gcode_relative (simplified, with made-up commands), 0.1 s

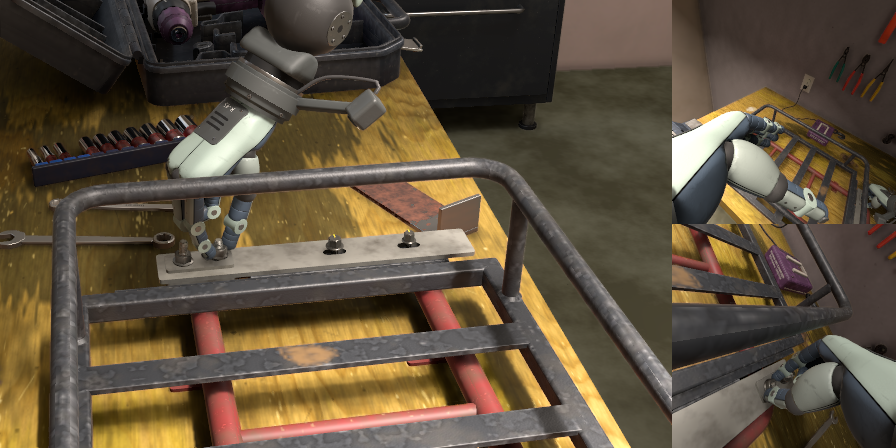R 671 -195 991, 0 0 -100, 100 3 0, 2, tips 11 29 105, 15 49 105, 6 38 58, -8 36 51. L 517 159 1351, 33 -78 -53, -86 -48 17, 81, tips 13 10 103, 18 -89 104, 3 -89 105, -11 -90 102. Camera 1046 505 1470, -50 -71 -50, -83 56 2

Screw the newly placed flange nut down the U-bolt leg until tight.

T1 G91 G1 X0.0 Y0.0 Z0.0 A0.0 B0.0 C0.0 S0.0
